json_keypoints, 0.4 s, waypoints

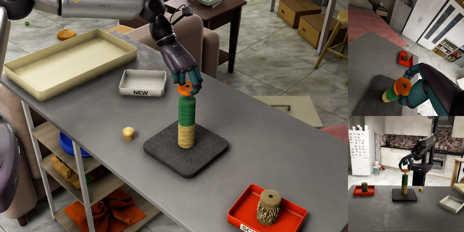R 645 121 244, 11 4 -99, 40 -92 0, 49, tips 15 15 124, 24 78 125, 6 78 125, -10 42 56, -22 42 51. Base. Camera 371 -842 889, 19 78 -60, 97 -24 0
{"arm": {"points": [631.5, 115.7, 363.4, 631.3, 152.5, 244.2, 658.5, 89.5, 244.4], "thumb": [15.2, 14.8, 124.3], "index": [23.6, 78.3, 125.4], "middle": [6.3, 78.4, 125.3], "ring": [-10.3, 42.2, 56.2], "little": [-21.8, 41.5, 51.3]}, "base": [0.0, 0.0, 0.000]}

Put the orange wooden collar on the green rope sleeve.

{"arm": {"points": [630.8, 116.0, 354.3, 633.5, 145.9, 235.1, 654.8, 96.6, 235.3], "thumb": [16.4, 29.7, 122.3], "index": [22.6, 70.0, 124.5], "middle": [6.3, 71.0, 123.1], "ring": [-10.1, 42.0, 56.3], "little": [-21.1, 40.6, 52.0]}, "base": [0.0, 0.1, 0.000]}
